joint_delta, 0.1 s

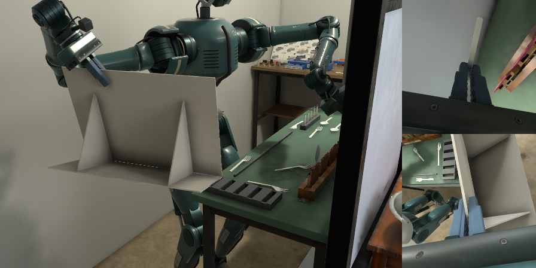R joints 118 107 -76 87 -64 115 -30, 259 -557 392, 37 46 -81, 47 -84 -26, 3. L joints 103 37 -125 110 49 -84 13, 527 266 164, 53 49 -69, -73 -16 -67, 6. Torso joints 407. Base. Camera 1196 -1065 623, -70 62 -34, 67 74 -1

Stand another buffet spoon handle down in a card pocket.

R501499502498503501501497 L519437481505504482466494 T499 B500500500
